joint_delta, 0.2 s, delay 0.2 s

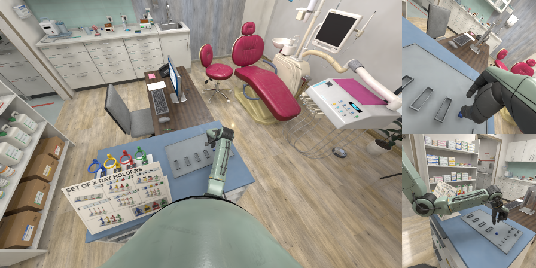R joints 13 19 89 19 -77 -31, 680 -49 100, -1 1 -100, 94 34 -1, 13, tips 19 34 149, 20 79 150, 8 53 89, -13 49 79. Torso joints 769. Base. Camera 107 2 895, 64 2 -77, 3 -100 0

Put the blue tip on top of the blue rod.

R534511408527568427501t500500500i499501500m500500500r500500500 B500500500
